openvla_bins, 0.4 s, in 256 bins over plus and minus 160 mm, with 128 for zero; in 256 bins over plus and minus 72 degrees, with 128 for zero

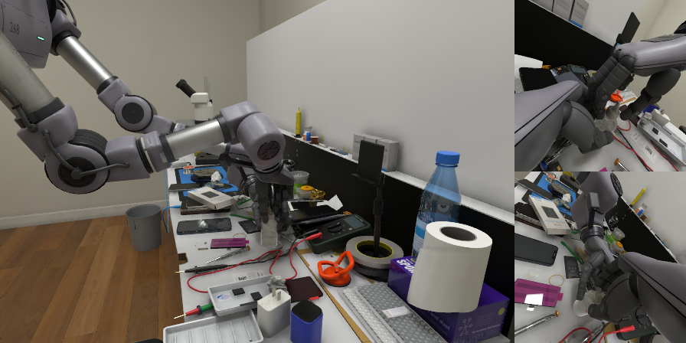R 26 98 716, 0 96 28, 31 -27 91, 33, tips 15 23 125, 23 71 126, 5 70 125, -11 40 66, -27 38 59. L 31 131 731, -11 72 -69, -99 -2 14, 31, tips 17 -23 124, 23 -70 125, 5 -69 125, -12 -43 56, -28 -40 50. Base. Camera 378, -1 -96 -28

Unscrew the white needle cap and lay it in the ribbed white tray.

129 128 128 128 128 128 45 128 136 128 127 119 128 128 122 128 128 128 128 128 128 128 128 128 128 128 128 128 43 128 128 128 128 128 128 128 128 128 128 128 128 128 128 128 128 128 128
